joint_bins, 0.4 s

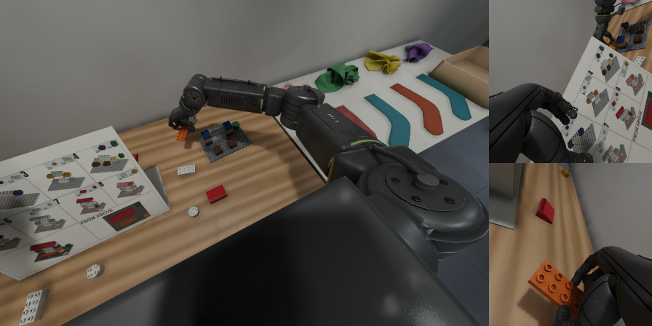R joints 69 24 -77 78 73 -53 -4, 595 -10 80, 1 -1 -100, 57 82 0, 17, tips 14 18 91, 14 58 92, 5 37 53, -8 34 48, -18 34 43. L joints 120 99 -91 118 107 -80 -10, 381 384 316, 0 0 -100, -83 56 0, 44, tips 13 -11 104, 20 -67 105, 5 -68 106, -9 -34 55, -18 -33 50. Torso joints 666. Base. Camera 113 -28 559, 45 -23 -86, -45 -90 0

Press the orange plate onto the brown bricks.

121 163 130 177 84 113 209 4 128 128 128 128 128 128 128 128 128 128 129 127 128 129 127 128 128 128 128 128 128 128 139 128 128 128 128 128 128 128 128 128 128 128 128 128 128 128 128 128 128 128
